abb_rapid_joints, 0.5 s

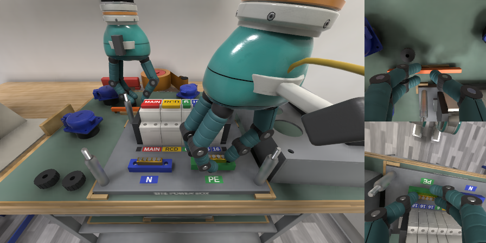R joints 120 44 -116 128 86 -44 1, 319 -53 63, 3 11 -99, -25 96 10, 21, tips 0 -20 145, 12 15 146, -12 23 147. L joints 106 44 -104 88 -76 64 -34, 505 109 60, 0 0 -100, -7 -100 0, 14, tips 0 16 146, 12 -14 146, -12 -15 146. Torso joints 471. Base. Head 0 37. Camera 194 0 216, 80 0 -60, 0 -100 0
T_ROB_R: MoveAbsJ [120.5,43.6,-115.6,128.2,86.5,-44.2,0.5], vmax, fine, tool0;
T_ROB_R: g_MoveTo 21.4;
T_ROB_R: Set_thumb [0.0,-19.7,144.9];
T_ROB_R: Set_index [11.5,15.0,145.5];
T_ROB_R: Set_middle [-11.5,22.7,146.5];
T_ROB_L: MoveAbsJ [106.3,44.5,-104.1,88.1,-76.3,63.8,-34.0], vmax, fine, tool0;
T_ROB_L: g_MoveTo 13.5;
T_ROB_L: Set_thumb [0.0,16.0,145.5];
T_ROB_L: Set_index [11.5,-14.5,146.2];
T_ROB_L: Set_middle [-11.5,-14.8,146.3];
Set_torso [471.1];
Set_base [0.0,0.0,0.0];
Set_head [-0.1,37.1];

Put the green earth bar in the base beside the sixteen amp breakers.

T_ROB_R: MoveAbsJ [121.0,42.9,-116.4,127.7,87.3,-43.6,-2.0], vmax, fine, tool0;
T_ROB_R: g_MoveTo 25.5;
T_ROB_R: Set_thumb [0.0,-23.1,146.0];
T_ROB_R: Set_index [11.5,19.5,146.5];
T_ROB_R: Set_middle [-11.5,20.2,147.1];
T_ROB_L: MoveAbsJ [106.4,44.5,-104.1,88.2,-76.3,63.8,-33.9], vmax, fine, tool0;
T_ROB_L: g_MoveTo 13.7;
T_ROB_L: Set_thumb [0.0,16.1,145.5];
T_ROB_L: Set_index [11.5,-14.6,146.2];
T_ROB_L: Set_middle [-11.5,-14.4,146.4];
Set_base [0.2,0.1,0.0];
Set_head [-0.1,37.0];
